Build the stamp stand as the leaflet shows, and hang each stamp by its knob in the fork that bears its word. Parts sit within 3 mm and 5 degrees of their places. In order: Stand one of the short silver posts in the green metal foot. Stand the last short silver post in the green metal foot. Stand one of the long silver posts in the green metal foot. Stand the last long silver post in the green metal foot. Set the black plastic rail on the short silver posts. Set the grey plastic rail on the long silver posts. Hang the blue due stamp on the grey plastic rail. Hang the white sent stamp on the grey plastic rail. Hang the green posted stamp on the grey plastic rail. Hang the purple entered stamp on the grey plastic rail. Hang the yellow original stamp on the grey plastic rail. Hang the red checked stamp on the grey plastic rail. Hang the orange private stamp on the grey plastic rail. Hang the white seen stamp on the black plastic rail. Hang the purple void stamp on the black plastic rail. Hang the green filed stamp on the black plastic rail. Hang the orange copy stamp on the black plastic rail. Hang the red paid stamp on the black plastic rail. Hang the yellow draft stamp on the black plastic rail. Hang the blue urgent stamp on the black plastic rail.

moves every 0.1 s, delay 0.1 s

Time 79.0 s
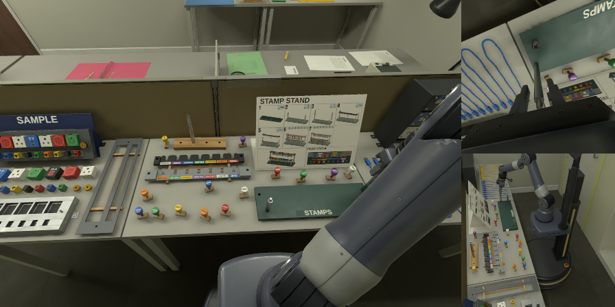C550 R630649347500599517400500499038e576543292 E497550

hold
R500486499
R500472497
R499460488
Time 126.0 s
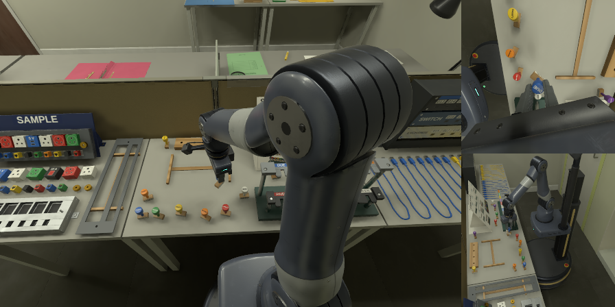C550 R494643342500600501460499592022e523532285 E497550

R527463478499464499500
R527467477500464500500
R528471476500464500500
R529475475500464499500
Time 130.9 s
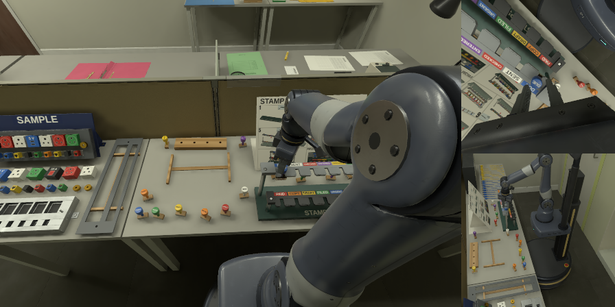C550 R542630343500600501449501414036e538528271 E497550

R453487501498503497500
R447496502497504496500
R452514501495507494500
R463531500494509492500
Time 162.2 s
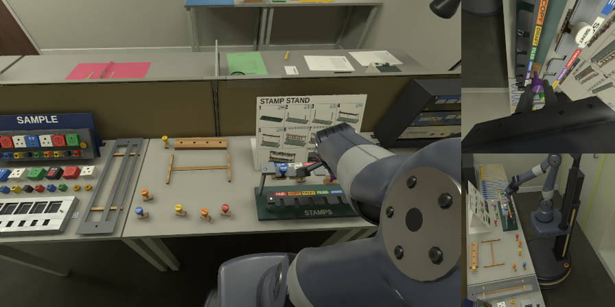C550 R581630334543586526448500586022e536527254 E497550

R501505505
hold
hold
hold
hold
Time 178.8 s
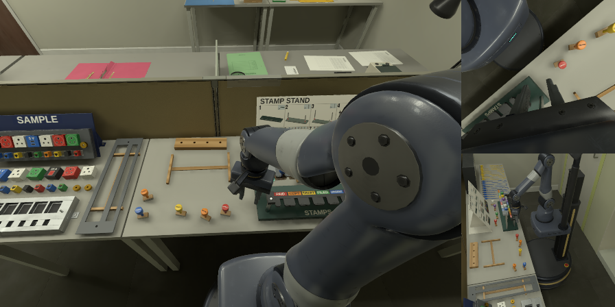C550 R513647323498600492406501533036e533528271 E497550

R464533509506498499500
R476527507504499500500
R488519505502499500500
R496509503
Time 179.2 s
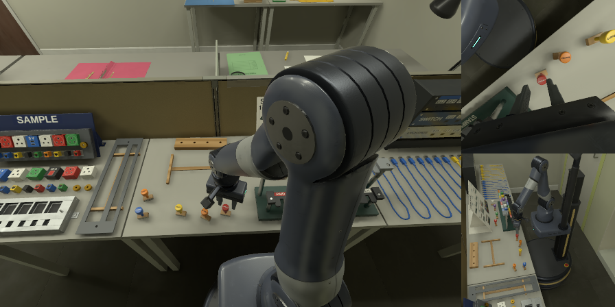C550 R498661325501600500405501530036e522532284 E497550

R500503501
hold
hold
hold
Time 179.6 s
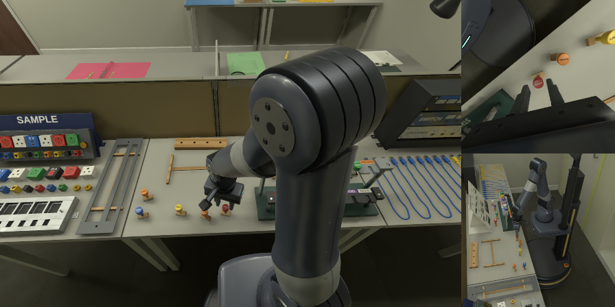C550 R497663326500600501404500530036e520533287 E497550

hold
R501500501
hold
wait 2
R502506501500495500500
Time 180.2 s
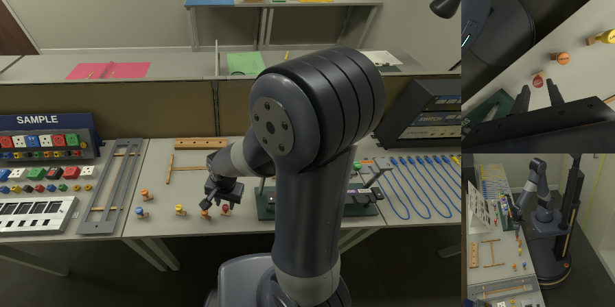C550 R497663326500600501404500530036e520533287 E497550

R502513501500492500500
R501516501500494500500
R501514500
R501508500
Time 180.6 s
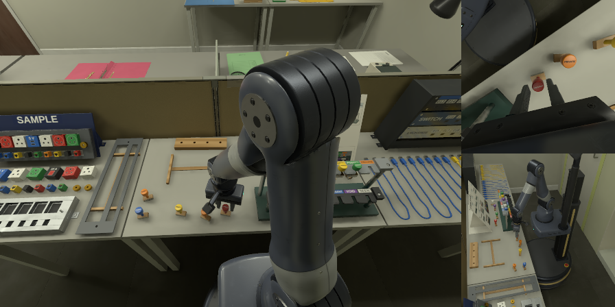C550 R497669327501600501402500522036e518535291 E497550

hold
hold
R500500499500500500464
hold
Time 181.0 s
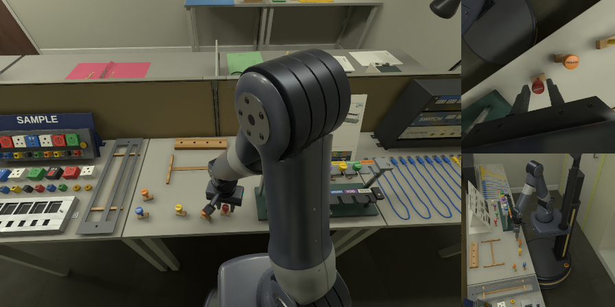C550 R497670327500600501402500522035e517536293 E497550

R501499500
R501499500
hold
hold
R506489497500499501500
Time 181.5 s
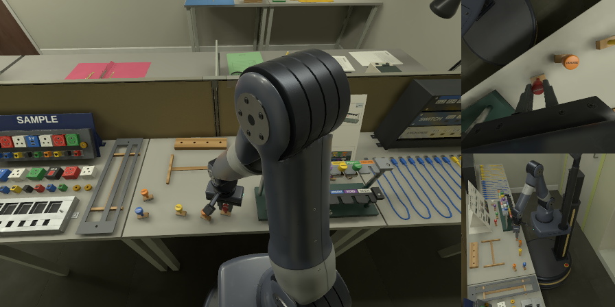C550 R497671327501600501402500522022e517536293 E497550

R513477494500498501500
R524467490500496500500
R535462486500495499500
R542459484500494500500
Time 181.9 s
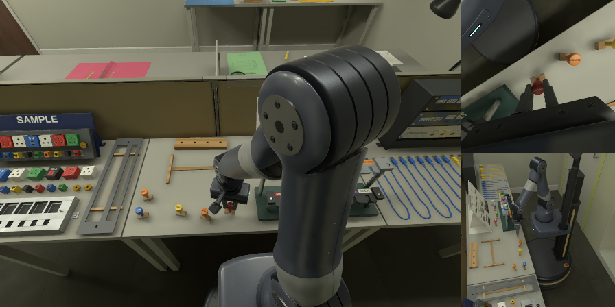C550 R503662324500600501402500518022e524531284 E497550

R545459486500494500500
R548461491500495499500
R550465496500495499500
R554471504499495499500
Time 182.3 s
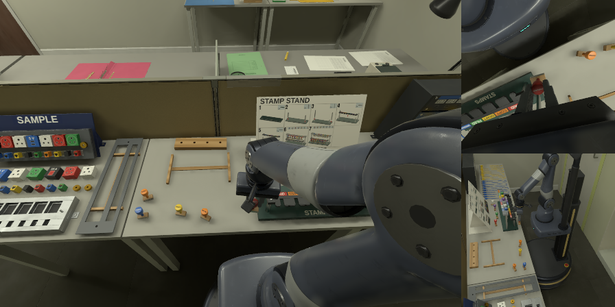C550 R525642318499600501400499509022e539527253 E497550

R556479513499495499500
R557488520500495499500
R558494524500495498500
R556498527500495498500
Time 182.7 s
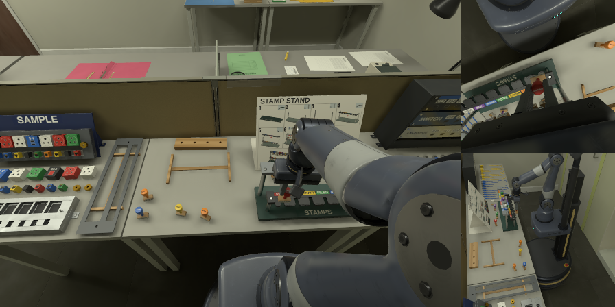C550 R546634323499600501400499502022e537527253 E497550

R549501526500495499500
R535502522
R519502516500499499500
R508501509500499499500
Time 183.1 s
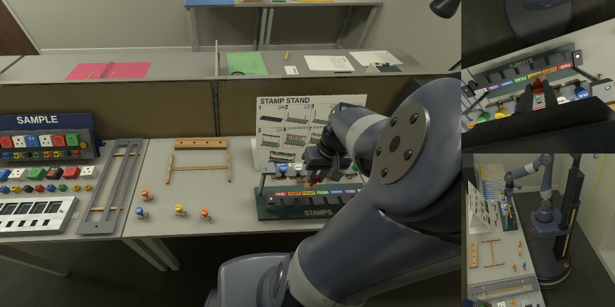C550 R566634333500600500400500496022e540528267 E497550

R503500503
hold
hold
hold
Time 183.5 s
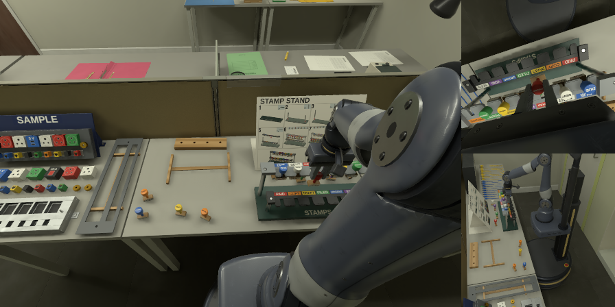C550 R568634335501600500400501495022e542528270 E497550

hold
R500500500
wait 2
R499501507500501500500
R498502515500502500500
R498502519500502500500
R499502519
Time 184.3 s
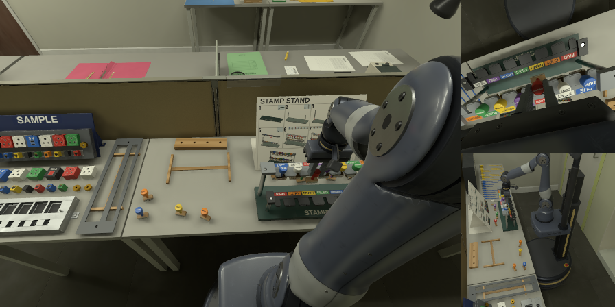C550 R568635340501600500400501497022e543529275 E497550

R500503512
R500505505
R499504501
hold
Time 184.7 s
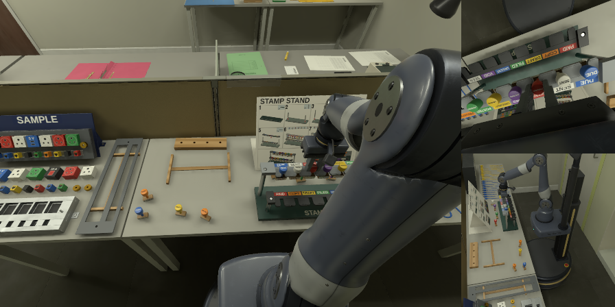C550 R568637344501600500400501498022e544529278 E497550

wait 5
R500500499
hold
hold
hold
R500500500500500500510
R500500500500500500509
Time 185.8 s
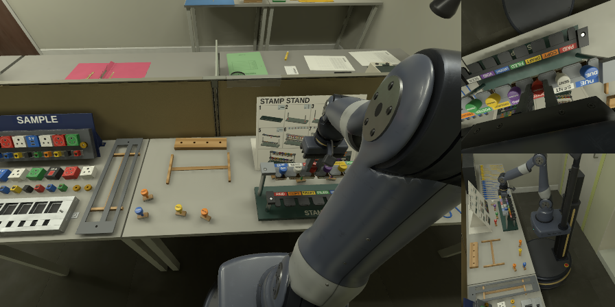C550 R567637344501600500400501498022e544529278 E497550

hold
hold
hold
hold
R499488498500499500500
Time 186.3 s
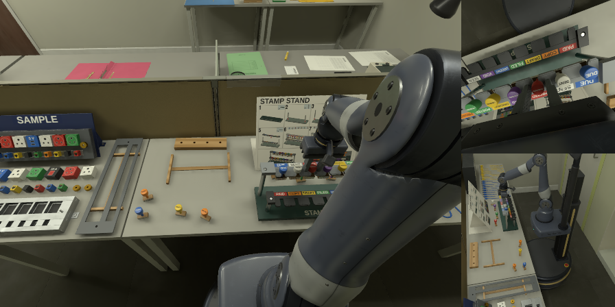C550 R567637344501600500400501498031e544529278 E497550

R496475497500497500505
R484465492500490500500
R471464487500483501500
R457473484500475501500
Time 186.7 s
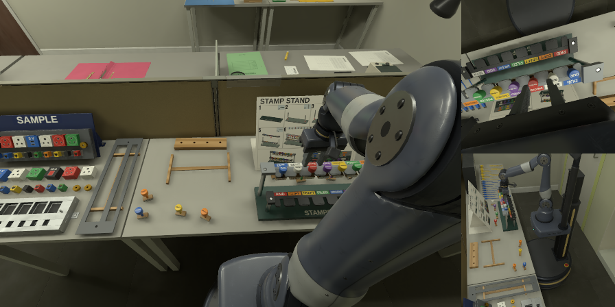C550 R562625341501600501401501487036e541528271 E497550

R448487483500468500500
R444501483500465500500
R443511484500465501500
R443518485499466501500
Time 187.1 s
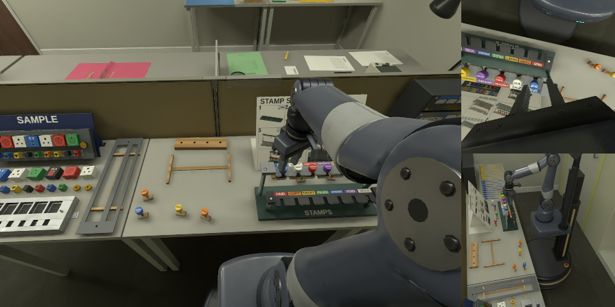C550 R539621335501600501418501442036e537527258 E497550

R445522486499468501500
R446526487500469501500
R447529488500471501500
R449531489500474501500
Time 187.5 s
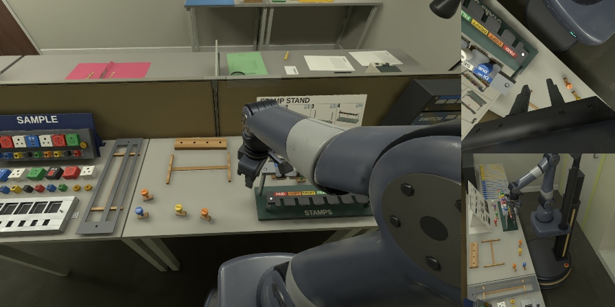C550 R512633328501600501460501409036e536527262 E497550

R451534490500476501500
R451537490500478501500
R453539492500481501500
R457540494500484501500
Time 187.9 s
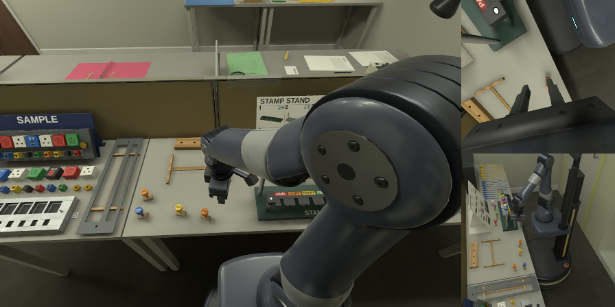C550 R493646325500600501489501401036e529528272 E497550

R464537495500488501500
R476531496500493501500
R489522498500497501500
R496511500
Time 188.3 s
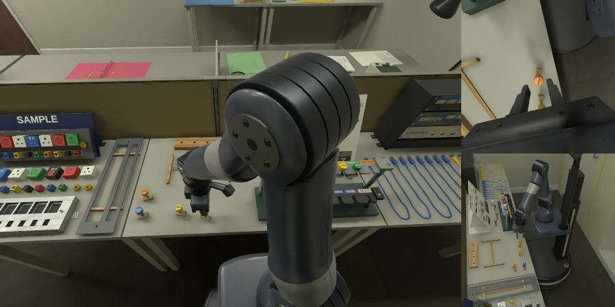C550 R480661323500600501504501400036e515534284 E497550

hold
R501500500
hold
R501500500
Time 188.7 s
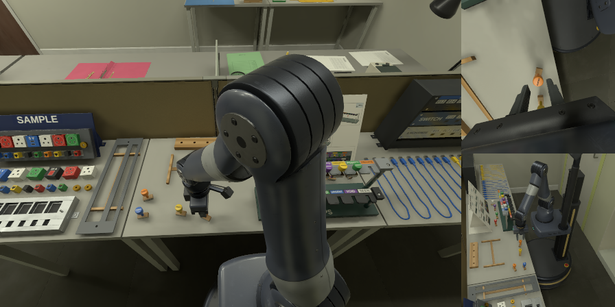C550 R479663323500600501505501400036e512535286 E497550

hold
R501500501
hold
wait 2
R501506500500495500500
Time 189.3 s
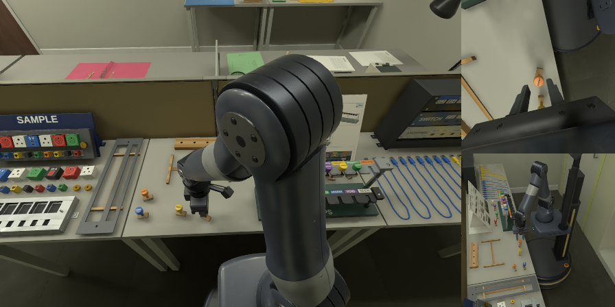C550 R479663323500600501504501400036e512535286 E497550

R501513499500491500500
R501515499500494500500
R501514500500498500500
R501508500
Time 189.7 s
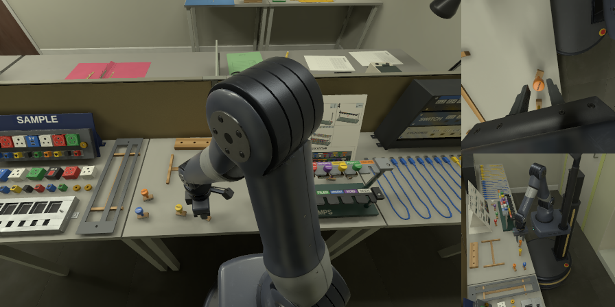C550 R479668323500600501513501401036e510537289 E497550

R501502499
R501500499
R501500500500500500464
hold
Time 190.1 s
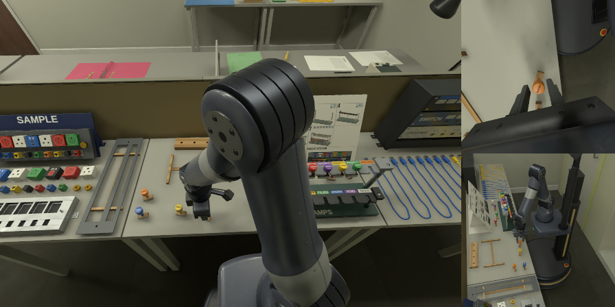C550 R479670323500600501513501401035e508538291 E497550

hold
hold
hold
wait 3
R506489500500502500500
